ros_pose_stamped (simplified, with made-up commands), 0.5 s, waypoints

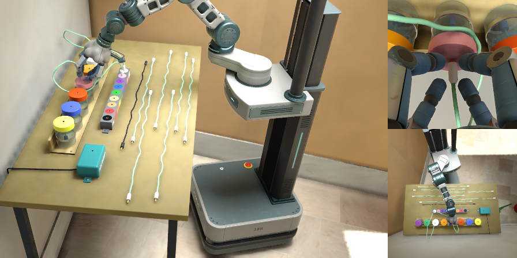R 745 -105 137, 49 -11 -87, 75 55 35, 30, tips 0 -25 157, 24 0 157, 0 24 157, -25 0 158. Base. Camera 729 1456 1049, -22 -76 -61, -97 23 6
pose: {position: {x: 0.7451, y: -0.1052, z: 0.1374}, orientation: {x: 0.467, y: 0.846, z: 0.073, w: 0.247}}
gripper: {position: 0.0301}
thumb: {thumb_x: 0.0000, thumb_y: -0.0248, thumb_z: 0.1573}
index: {index_x: 0.0240, index_y: 0.0000, index_z: 0.1575}
middle: {middle_x: 0.0000, middle_y: 0.0244, middle_z: 0.1572}
ring: {ring_x: -0.0249, ring_y: 0.0000, ring_z: 0.1575}
base: {forward: 0.0000, left: 0.0000, turn_left: 0.000}

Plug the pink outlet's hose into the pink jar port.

pose: {position: {x: 0.7444, y: -0.1048, z: 0.1300}, orientation: {x: 0.467, y: 0.846, z: 0.073, w: 0.248}}
gripper: {position: 0.0000}
thumb: {thumb_x: 0.0000, thumb_y: 0.0010, thumb_z: 0.1452}
index: {index_x: -0.0128, index_y: 0.0000, index_z: 0.1373}
middle: {middle_x: 0.0000, middle_y: -0.0124, middle_z: 0.1366}
ring: {ring_x: 0.0121, ring_y: 0.0000, ring_z: 0.1367}
